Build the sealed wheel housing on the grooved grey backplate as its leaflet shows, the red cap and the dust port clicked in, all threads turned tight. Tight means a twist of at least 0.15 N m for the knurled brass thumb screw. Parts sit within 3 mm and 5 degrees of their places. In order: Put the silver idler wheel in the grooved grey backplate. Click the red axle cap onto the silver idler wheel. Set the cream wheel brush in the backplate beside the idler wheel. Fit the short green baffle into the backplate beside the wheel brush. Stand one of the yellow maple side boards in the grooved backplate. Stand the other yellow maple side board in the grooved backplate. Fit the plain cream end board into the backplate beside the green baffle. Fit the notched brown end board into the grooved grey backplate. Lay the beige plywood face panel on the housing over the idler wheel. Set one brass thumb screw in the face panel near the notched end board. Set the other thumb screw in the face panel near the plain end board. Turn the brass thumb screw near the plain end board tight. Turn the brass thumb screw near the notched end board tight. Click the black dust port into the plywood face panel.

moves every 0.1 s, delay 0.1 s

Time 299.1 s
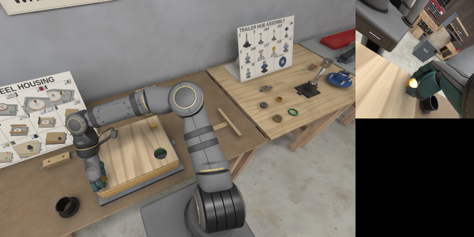C551 R441646302500600501506501400017t512524604i517554605m503553604e510581331

R501499500499570501500
R501499500499570501500
R501499500499570501500
R501499500500569500500
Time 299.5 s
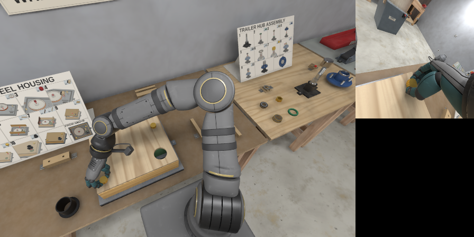C551 R441646302500600500436500423017t512524604i517554605m503553604e526569326

R501499500500569500500
R501499500500566500500
R501500500500549501500
hold
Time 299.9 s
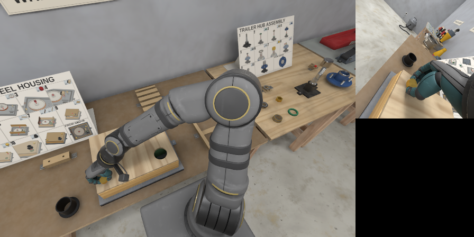C551 R441646302501600500401501485017t512524604i517555605m503553604e529553306

hold
R501499500500503500500
hold
Rt504517495i500487496m501496499
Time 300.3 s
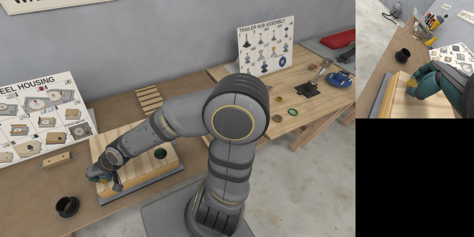C551 R441646302500600500400500502017t512524604i517555605m503553604e526548295

hold
Rt503514496i500489497
R500500500500498500500t501505499i500496499m500498499
R500500500500497500500t500499500i499500500m499500500
R501500500500492500500i499501500m499501500
R501500500500485500500t500499500i500502500m500502500
